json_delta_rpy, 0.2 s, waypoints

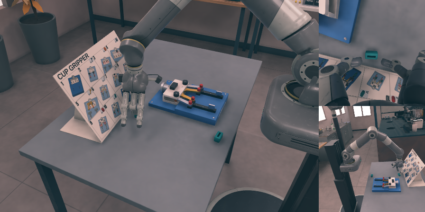R 641 43 47, -1 0 -100, -31 95 0, 48, tips 0 -37 158, 30 124 157, 0 34 160, -30 124 157. Base. Camera 183 821 750, 33 -72 -61, -91 -42 0

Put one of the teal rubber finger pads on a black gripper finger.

{"arm": {"position": {"x": 0.4, "y": 0.2, "z": -21.7}, "rotation": {"roll": 0.1, "pitch": -0.3, "yaw": -0.3}, "thumb": {"thumb_x": 0.0, "thumb_y": -0.1, "thumb_z": -0.2}, "index": {"index_x": 0.0, "index_y": -0.1, "index_z": 0.1}, "middle": {"middle_x": 0.0, "middle_y": 0.0, "middle_z": -0.1}, "ring": {"ring_x": 0.0, "ring_y": -0.1, "ring_z": 0.1}}, "base": {"forward": 0.3, "left": 0.0, "turn_left": 0.0}}
